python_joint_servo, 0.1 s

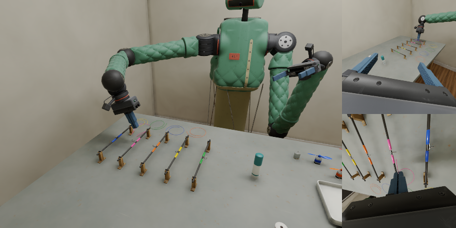R joints 80 64 -80 87 104 -82 -152, 822 -480 889, 1 34 -94, -11 -93 -34, 1. L joints 23 1 8 141 56 -95 144, 627 136 1073, 62 -76 -21, -77 -54 -34, 110. Torso joints 584. Camera 1506 -152 1304, -87 -21 -44, -22 97 -2
right.servo_j([1.393, 1.112, -1.399, 1.527, 1.809, -1.431, -2.645])
right.gripper.move(0.001)
left.servo_j([0.406, 0.014, 0.138, 2.453, 0.976, -1.650, 2.517])
left.gripper.move(0.110)
torso.move(0.584)

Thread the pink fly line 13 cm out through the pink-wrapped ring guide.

right.servo_j([1.372, 1.102, -1.399, 1.517, 1.802, -1.416, -2.650])
right.gripper.move(0.004)
